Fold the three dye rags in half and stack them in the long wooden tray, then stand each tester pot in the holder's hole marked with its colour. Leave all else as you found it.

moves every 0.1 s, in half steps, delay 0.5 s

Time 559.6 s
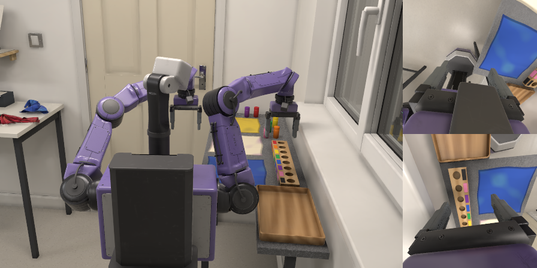C521 R578630591500600500400500500094e516582534 L487632612500600500600500500094e424601562

hold
R500496500 L500496500
R500488500e500490500 L500490500e500490500
R500476500e500476500 L500476500e500476500
R500462500e500462500 L500462500e498462501
R499450498e500450500 L500448500e500450500
R499436498e502442499 L499436498e504442498
R500430500e504438498 L500430500e507438496
R500428500e504438498 L500428500e507436496
R500432500e502438499 L500432500e505438497
R500438500e500440500 L500438500e500438500
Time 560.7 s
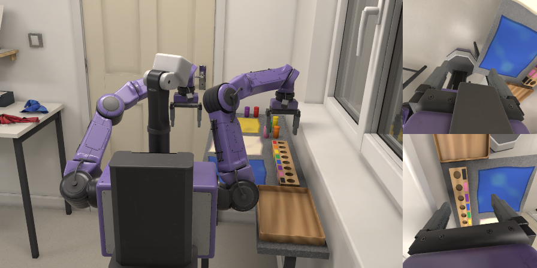C521 R578626591500600500400500500094e517578534 L487627612500600500600500500094e424596561

R500440500e500438500 L500440500e498438501
R500440500e500438500 L500440500e498438501
R500438500e500438500 L500438500e500438500
R500438500e500438500 L500440500e498438501
R500438500e500438500 L500438500e498438501
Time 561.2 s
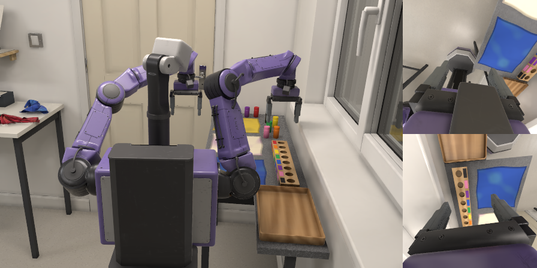C521 R578613591500600500400500500094e517566534 L487615612500600500600500500094e425585561

R500438500e500438500 L500438500e498438501
R500438500e500438500 L500438500e500438500
R499440498e500438500 L500438500e500438500
R499438498e500438500 L500438500e500438500
R499438498e500438500 L500438500e500438500
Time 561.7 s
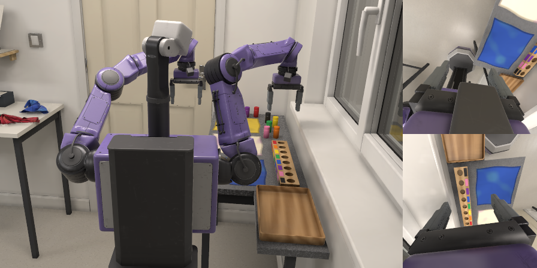C521 R578602591500600500400500500094e517555534 L487603612500600500600500500094e425573561

R500438500e500438500 L499438498e500438500
R500438500e500438500 L499438498e500438500
R500440500e500440500 L499440498e498438501
R500446500e498440501 L500446500e495440503
R500456500e495446503 L500456500e491446505
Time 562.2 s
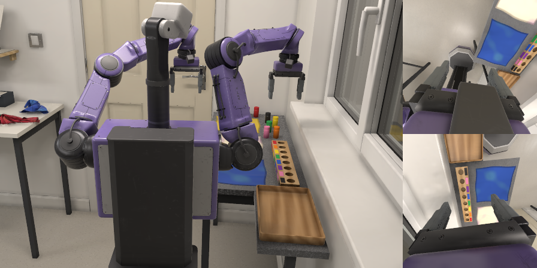C521 R578590591500600500400500500094e517543534 L487592612500600500600500500094e425562561

R500470500e495462503 L498470501e493462504
R498484501 L498484501
hold
hold
R500498500
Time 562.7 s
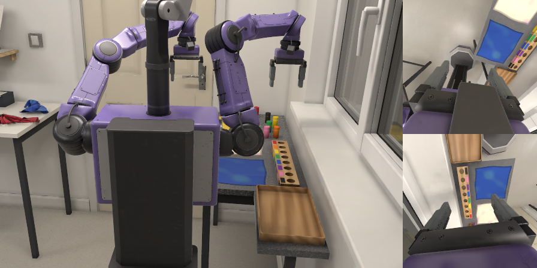C521 R578580591500600500400500500094e517532534 L487581612500600500600500500094e424551561

hold
hold
L496502497500496500460
L491506496500492500460
L477514492500484500471
L466522487500474500500
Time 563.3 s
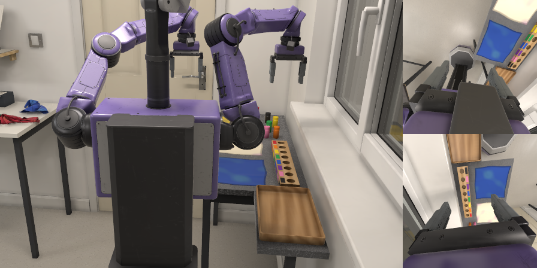C521 R578578591500600500400500500094e516530534 L487580612500600500600500500094e424548562

L452528483500464500500
L444534481500458500500
L438538479500454500500
L436540475500452500500
L436540475500452500500
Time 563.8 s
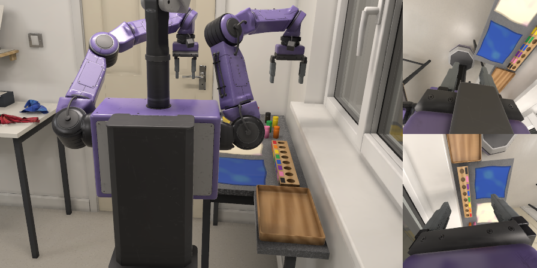C521 R578578591500600500400500500094e516530534 L484582611500600500600500509050e420548562

L436540475500452500500
L436540475500452500500
L436542475500452500500
L437542477500450500500
L437542477498450501500
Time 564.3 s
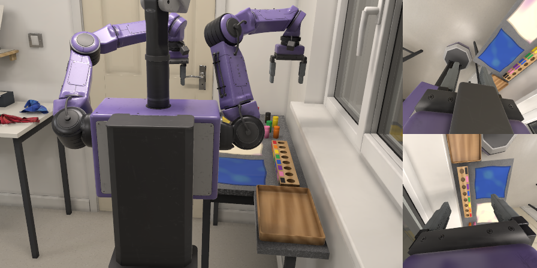C521 R578578591500600500400500500094e516530534 L473589607500600500593500537050e404548563

L437540477498450501500
L436540475498452501500
L436540475500452500500
L436540475500452500500
L435540476500452500500
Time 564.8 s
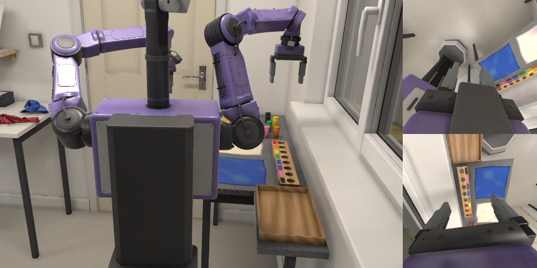C521 R578578591500600500400500500094e516530534 L462596603500600501579499562050e389551562

L436540478500452500500
L437542477500452500500
L437542477500452500500
L436542475500452500500
L437540477500452500500
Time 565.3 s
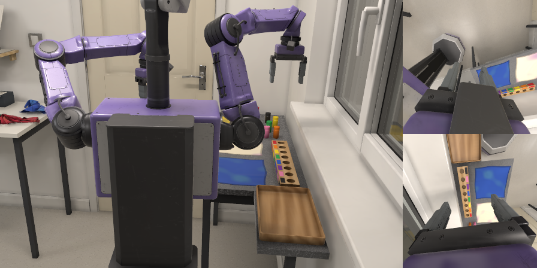C521 R578578591500600500400500500094e516530534 L451603599500600501556500583050e377555559

L436540475498450501500
L437540477498450501500
L437542477498450501500
L437542477500452500500
L436542475500452500500
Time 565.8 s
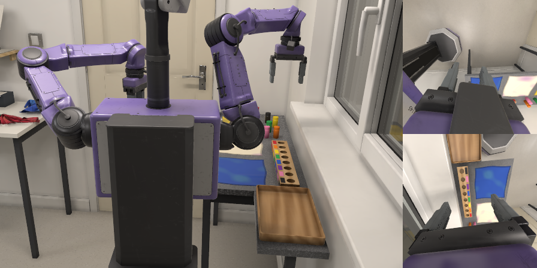C521 R578578591500600500400500500094e516530534 L439611594500600501528499596050e365560553

L436540475500452500500
L440538478500456500500
L448534480500460500500
L460526485500468500500
L471518489500478500500
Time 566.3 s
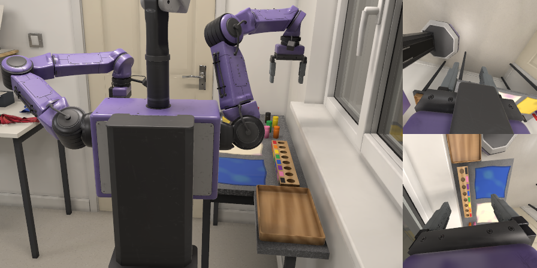C521 R578578591500600500400500500094e516530534 L427619590500600500496500600050e355567546

L483510493498486501500
hold
hold
hold
hold
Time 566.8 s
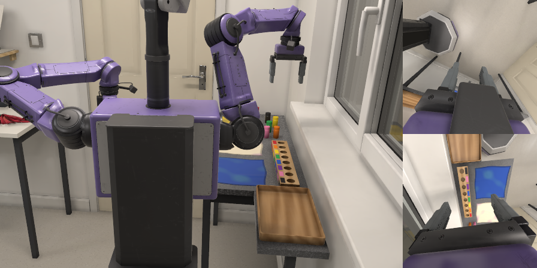C521 R578578591500600500400500500094e516530534 L418625587501600501472500596050e348573539

hold
R496508502497498499500
R492520507493494499500e506502506
R486536512484490500500e509502513
R477554517477484499500e515504519
R470572521470480498500e517508527
R461590524464472497500e518510533
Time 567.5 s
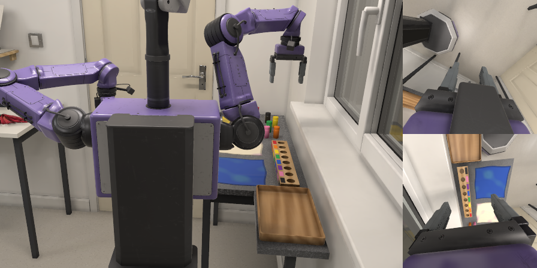C521 R578578591500600500400500500094e516530534 L417626586500600500469500595050e348573538

R451604527461466496500e521514539
R439612531459458495500e524516544
R428622530456452494500e529522548
R417626532456444494500e530524550
R403628530459438495500e531528553
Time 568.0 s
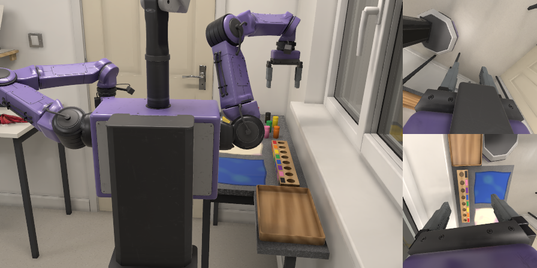C521 R575586593501599488400500492094e519531538 L417626586500600500469500595050e348573538

R392626532465432499500e533530552
R377622533473426501500e535532552
R363614534481422506500e536534549
R347602533489420508500e536536549
R335586536499422514500e537538546
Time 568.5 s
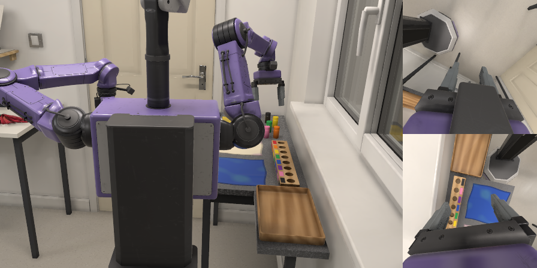C521 R561610599514591461408497460094e523534547 L417626586500600500469500595050e348573538

R321568536507422521500e537538543
R314548535514426526500e540538540
R308530525517428532500e536540537
R307516510515432535500e534542536
R311502492513434536500e528544535
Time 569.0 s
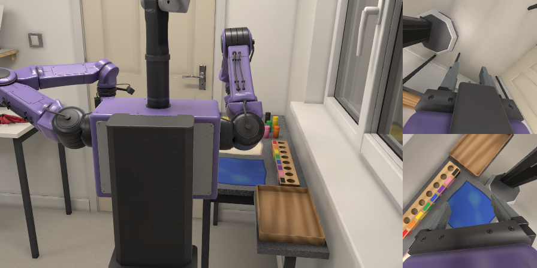C521 R539630605531585458434488426094e529541557 L417626586500600500469500595050e348573538

R320490475509438538500e525544534
R336480467508442536500e523542530
R352468462508448535500e520540528
R372462465509454534500e518538524
R390456469508460532500e517536523
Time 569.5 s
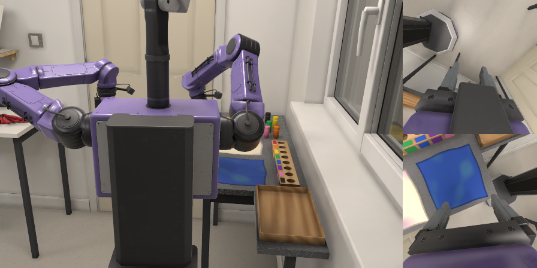C521 R505638610531593480477487404094e535549564 L417626586500600500469500595050e348573538

R409456475508468527500e517532518
R428458480508474523500e513526516
R445464487506482519500e510520510
R460472490506486515500e508514507
Re506510503
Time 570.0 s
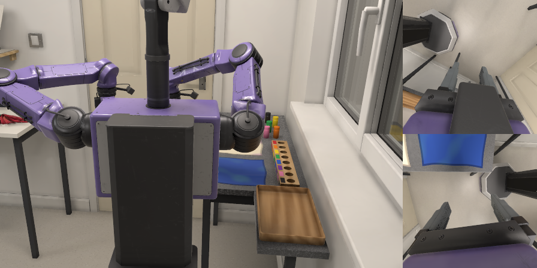C521 R476634604515599494514492401094e539556569 L417626586500600500469500595050e348573538

hold
R496496497
hold
hold
hold
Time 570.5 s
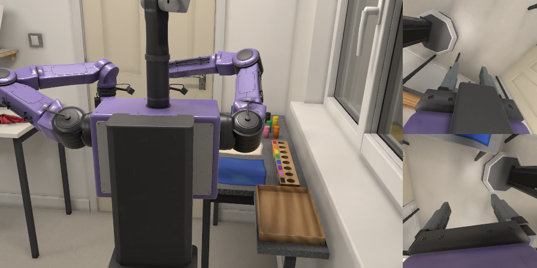C521 R464627601502600500530499405094e540560571 L417626586500600500469500595050e348573538

hold
B500500505
B500500513
B500500526
R497500499 B500500537
L496500497 B500500548
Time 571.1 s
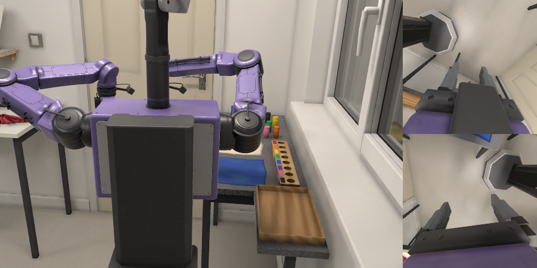C521 R463626601500600500531500405094e541560571 L417626586500600500469500595050e348573538

B500500556
R497500499 B500500565
L499500498 B500500572
L499500498 B500500578
B500500582
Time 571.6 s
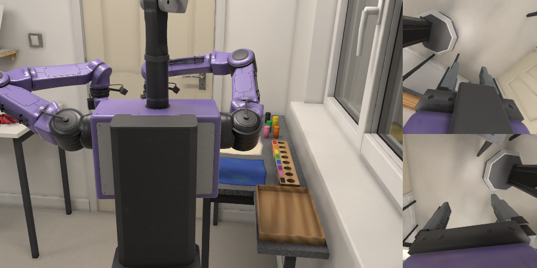C521 R453626600500600500540500408094e533560577 L408626581500600500460500592050e344573527

B500500585
R499500498 B500500587
B500500587
B500500586
B500500582
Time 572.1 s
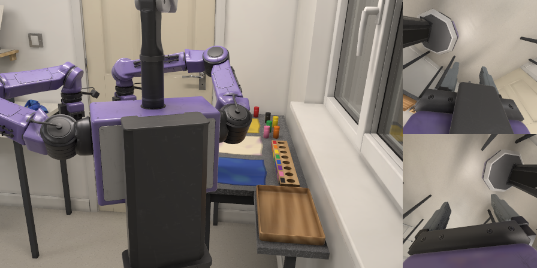C521 R422626590500600500564500423094e509560590 L385626559500600500436500577050e339574493

B500500578
B500500572
B500500565
B500500556
R501498502 B500500546
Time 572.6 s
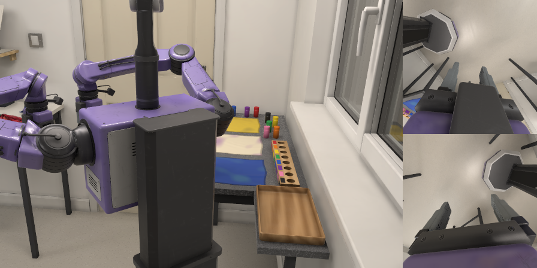C521 R398626573500600500582500443094e478560596 L370626533500600500418500557050e344574454

B500500536
R502498504 B500500525
R502500504 L502500504 B500500514
B502500502
R502500504 B507500492
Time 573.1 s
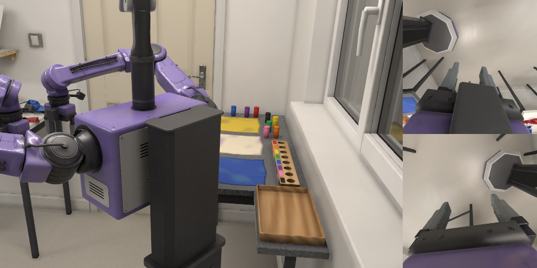C521 R381626554500600500593500463094e455560595 L362626509500600500407500537050e355574427

B514500483
B522499474
R498502505 L497502506 B530499465
B538499457
B545498450
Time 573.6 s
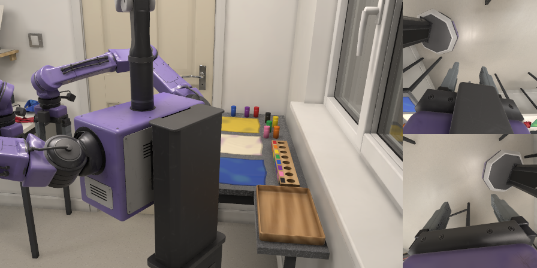C521 R379625553500600501594500465094e450560595 L361625507500600500406500535050e357573423

B551497441
R500502504 L500500504 B556496434
B562496430
B567495425
L500500504500502500500 B571495421
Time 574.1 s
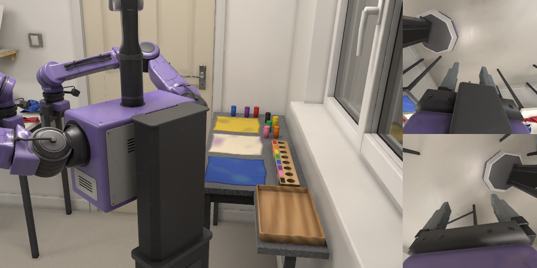C521 R375626577500600501588500452094e451560607 L351626535500600500412500548050e337573448

R502500504 B573494417
R504500503 B575494415
B577494412
L504498500501500502500 B578493412
B578493411
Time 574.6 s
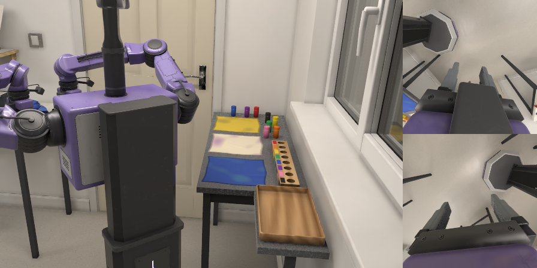C521 R378626622500600500573500431094e459560631 L344626588500600500428500569050e309573506

B577493413
B575494418
B572494419
B568494423
B564495427
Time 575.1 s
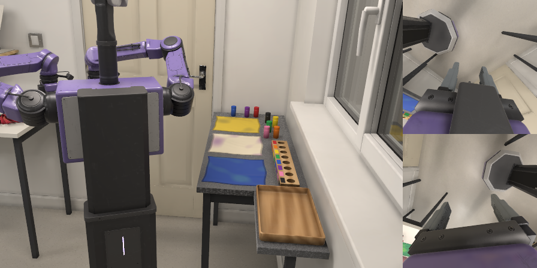C521 R396626673500600500548500412094e476560656 L353626651500600500453500588050e295573583

B560496434
B555496440
B548497446
B541497454
R498498496 B534498464
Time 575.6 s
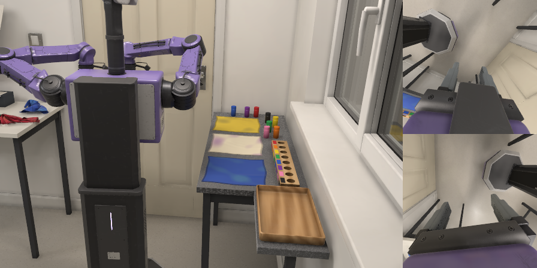C521 R422626709500600500524500403094e498560673 L375626698500600500476500597050e303573655

L497498495 B527498472
B519499483
B511499490
R495498496 L495498496 B504499496
B500499494
